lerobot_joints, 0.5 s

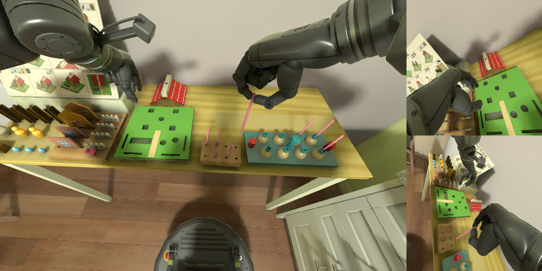R joints 120 51 -67 129 99 -73 36, 377 -82 1051, 8 10 -99, 65 75 13, 0, tips 17 36 106, 19 53 108, 7 44 67, -10 41 60, -21 40 55. L joints 126 51 -91 122 77 -92 81, 479 196 983, 0 0 -100, -98 -21 0, 32, tips 15 -23 124, 24 -70 125, 7 -70 125, -10 -40 66, -21 -39 59. Torso joints 170. Base. Camera 164 2 1238, 57 2 -82, 2 -100 0
{"right_j1.pos": 119.5, "right_j2.pos": 51.4, "right_j3.pos": -67.3, "right_j4.pos": 128.5, "right_j5.pos": 98.9, "right_j6.pos": -73.5, "right_j7.pos": 36.0, "right_grip.pos": 0, "right_thumb_x.pos": 17.5, "right_thumb_y.pos": 36.4, "right_thumb_z.pos": 105.5, "right_index_x.pos": 19.0, "right_index_y.pos": 52.9, "right_index_z.pos": 107.7, "right_middle_x.pos": 6.8, "right_middle_y.pos": 43.6, "right_middle_z.pos": 67.3, "right_ring_x.pos": -9.6, "right_ring_y.pos": 41.1, "right_ring_z.pos": 60.4, "right_little_x.pos": -21.4, "right_little_y.pos": 40.3, "right_little_z.pos": 54.7, "left_j1.pos": 125.6, "left_j2.pos": 51.5, "left_j3.pos": -90.9, "left_j4.pos": 121.8, "left_j5.pos": 76.5, "left_j6.pos": -92.3, "left_j7.pos": 80.7, "left_grip.pos": 33, "left_thumb_x.pos": 15.0, "left_thumb_y.pos": -23.4, "left_thumb_z.pos": 124.2, "left_index_x.pos": 23.9, "left_index_y.pos": -70.0, "left_index_z.pos": 125.4, "left_middle_x.pos": 6.6, "left_middle_y.pos": -70.0, "left_middle_z.pos": 125.4, "left_ring_x.pos": -10.2, "left_ring_y.pos": -40.2, "left_ring_z.pos": 65.8, "left_little_x.pos": -21.2, "left_little_y.pos": -39.2, "left_little_z.pos": 59.4, "t1.pos": 169.7, "forward.pos": 0.0, "left.pos": 0.0, "turn_left.pos": 0.0}

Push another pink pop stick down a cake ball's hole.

{"right_j1.pos": 114.9, "right_j2.pos": 72.7, "right_j3.pos": -63.4, "right_j4.pos": 123.9, "right_j5.pos": 111.7, "right_j6.pos": -76.9, "right_j7.pos": 9.9, "right_grip.pos": 0, "right_thumb_x.pos": 17.6, "right_thumb_y.pos": 38.3, "right_thumb_z.pos": 104.7, "right_index_x.pos": 19.3, "right_index_y.pos": 51.6, "right_index_z.pos": 107.1, "right_middle_x.pos": 6.7, "right_middle_y.pos": 43.5, "right_middle_z.pos": 67.8, "right_ring_x.pos": -9.7, "right_ring_y.pos": 40.6, "right_ring_z.pos": 60.9, "right_little_x.pos": -21.2, "right_little_y.pos": 39.7, "right_little_z.pos": 55.0, "left_j1.pos": 125.7, "left_j2.pos": 51.4, "left_j3.pos": -90.9, "left_j4.pos": 121.8, "left_j5.pos": 76.6, "left_j6.pos": -92.3, "left_j7.pos": 80.7, "left_grip.pos": 33, "left_thumb_x.pos": 14.8, "left_thumb_y.pos": -23.5, "left_thumb_z.pos": 124.2, "left_index_x.pos": 23.9, "left_index_y.pos": -70.5, "left_index_z.pos": 125.4, "left_middle_x.pos": 6.5, "left_middle_y.pos": -70.2, "left_middle_z.pos": 125.4, "left_ring_x.pos": -10.3, "left_ring_y.pos": -40.8, "left_ring_z.pos": 65.0, "left_little_x.pos": -21.1, "left_little_y.pos": -39.4, "left_little_z.pos": 59.3, "t1.pos": 169.3, "forward.pos": 0.1, "left.pos": 0.2, "turn_left.pos": 0.0}
